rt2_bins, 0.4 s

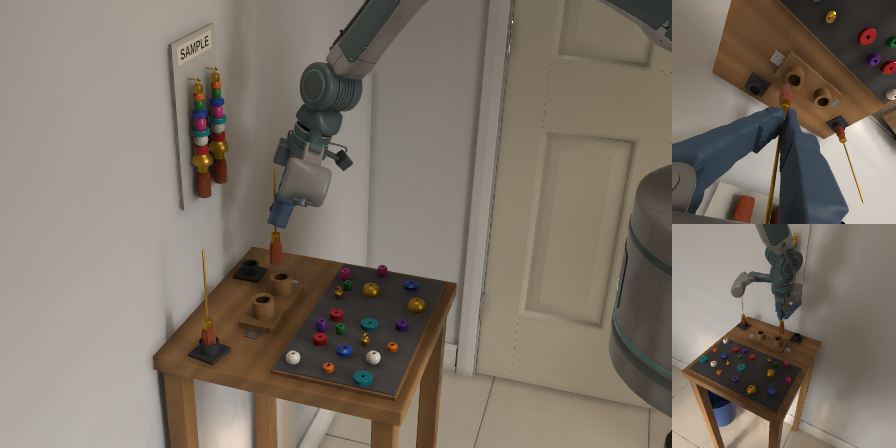R 725 114 952, 30 19 -94, -54 84 0, 2. Base. Camera -44 1178 1609, 47 -76 -45, -85 -53 1

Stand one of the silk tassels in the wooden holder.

0 121 131 121 128 128 128 255 128 128 128
